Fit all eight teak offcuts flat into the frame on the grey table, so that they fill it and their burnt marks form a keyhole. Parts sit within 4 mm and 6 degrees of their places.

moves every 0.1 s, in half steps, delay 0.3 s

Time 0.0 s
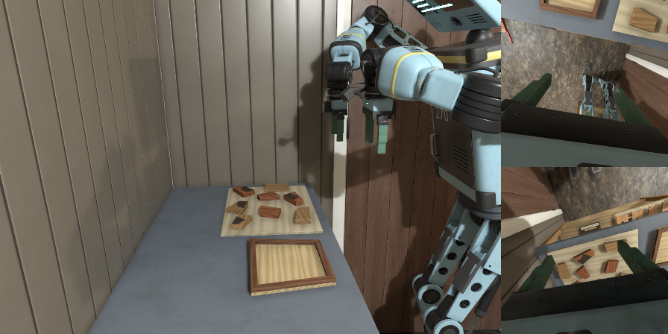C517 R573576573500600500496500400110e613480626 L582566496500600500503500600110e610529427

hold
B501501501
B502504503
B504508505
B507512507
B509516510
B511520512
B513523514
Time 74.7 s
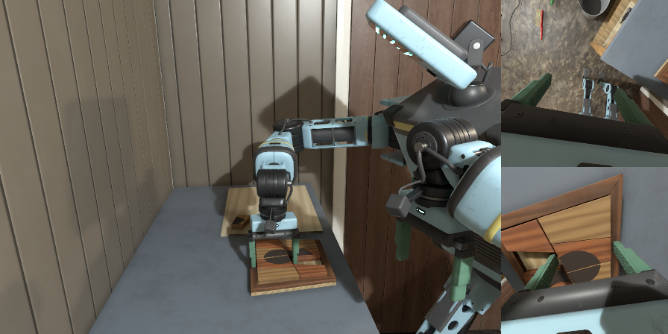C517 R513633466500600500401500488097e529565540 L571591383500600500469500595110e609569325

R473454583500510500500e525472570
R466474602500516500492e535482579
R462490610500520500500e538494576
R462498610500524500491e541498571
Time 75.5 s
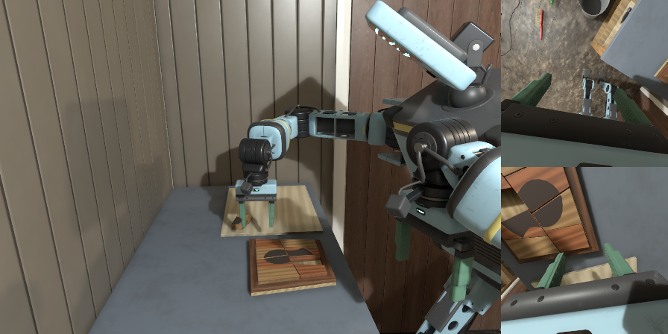C517 R503621496500600500400500505067e539559564 L571591383500600500469500595110e609570325

R464506603500518500500
R470512593500512500500
R480516565500508500500e515498514
R488516537
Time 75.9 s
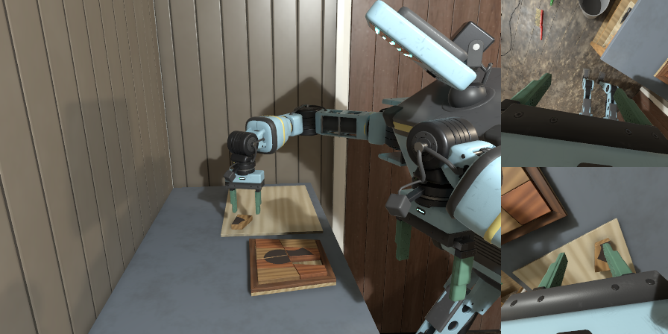C517 R493621524501600500404501526064e548559575 L571591383500600500469500595110e609569325

R492510515
hold
hold
hold
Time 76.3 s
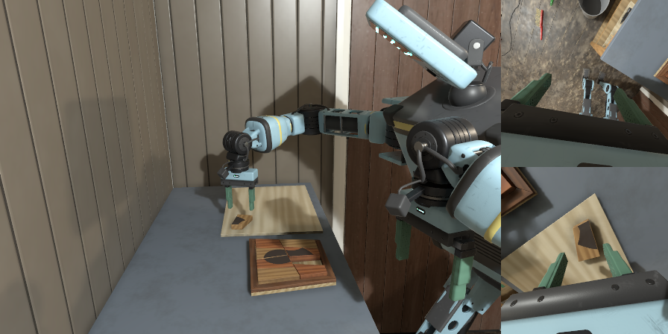C517 R489624536501600499405501532064e552560579 L571591383500600500469500595110e609569325

R500506500502502501500
R499518498
R499534498501500502500
R500544500
R500536500
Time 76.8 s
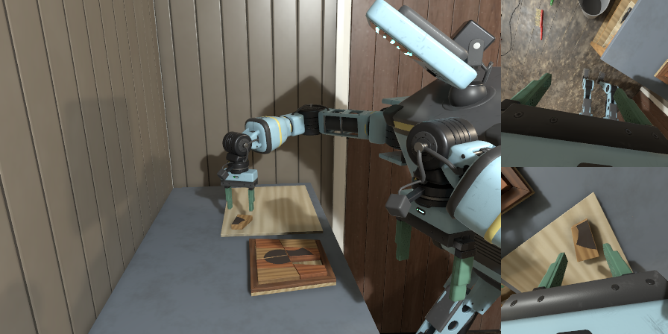C517 R489625536501600500405500532064e552560579 L571591383500600500469500595110e609569325

R500522500
R500510500
hold
hold
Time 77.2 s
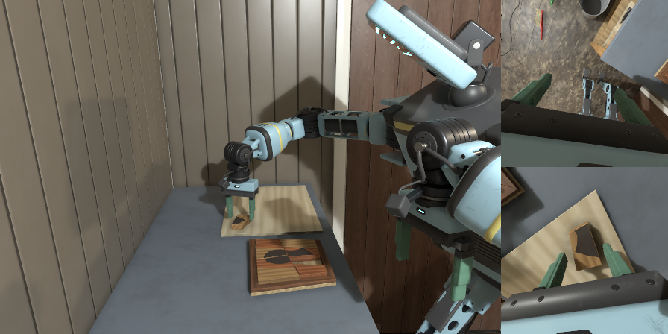C517 R489632536500600501405500532064e552562579 L571591383500600500469500595110e609569325

R500500500500500500460
R500500500500500500460
R500500500500500500460
R500500500500500500460
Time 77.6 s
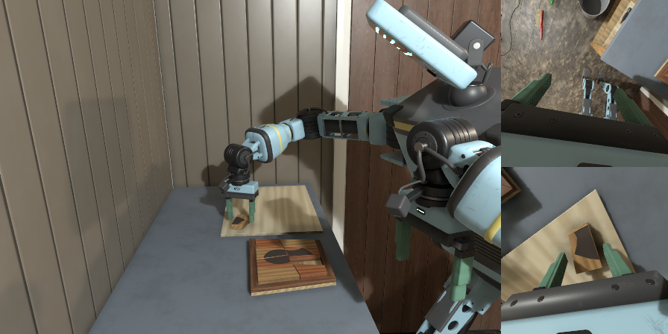C517 R489634536500600500405500532064e551563579 L571591383500600500469500595110e609569325

R500500500500500500490
R500500500500500500490
R500500500500500500490
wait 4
R500488500
R501474498500502500500
R510454484500506500500
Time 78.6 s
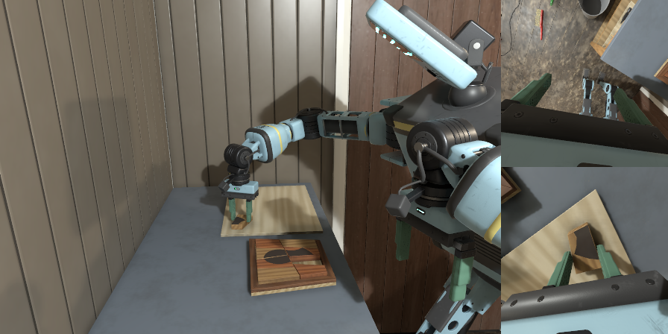C517 R489634536500600500405500532044e551563579 L571591383500600500469500595110e609569325

R522444468500514500500
R539456444500528500500
R554478423499538498500
R561492410499546498500e482492482
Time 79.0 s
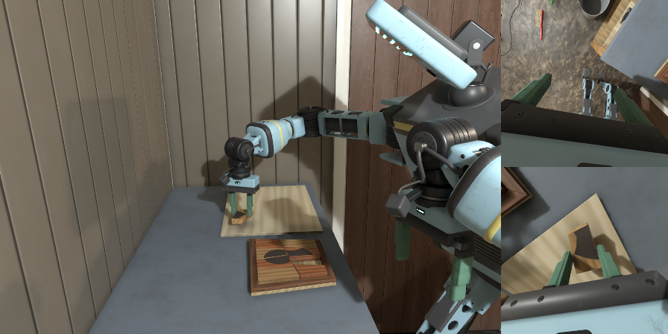C517 R490626534499600500406499535044e552561579 L571591383500600500469500595110e609569325

R564498407499552498500e476492476
R565498405500556500500e472498471
R566500407500556500500e468502464
R563500405499556498500e464500457
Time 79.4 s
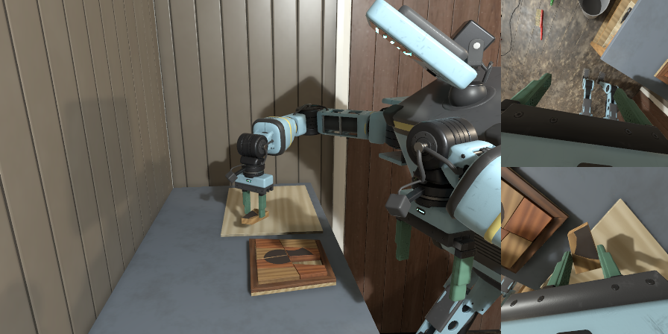C517 R502622517500600501422499562044e550560578 L571591383500600500469500595110e609569325

R565504405499556498500e458502446
R565500405500556500500e456500438
R564500407500554500500e458502429
R561498410500550500500e461502426
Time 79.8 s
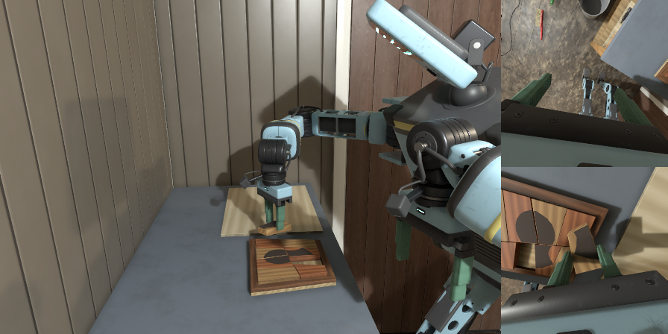C517 R517622496501600501454499589044e543559569 L571591383500600500469500595110e609569325

R557502418498542499500e467502426
R543514441499530498500
R524520463500518500500
R512522484
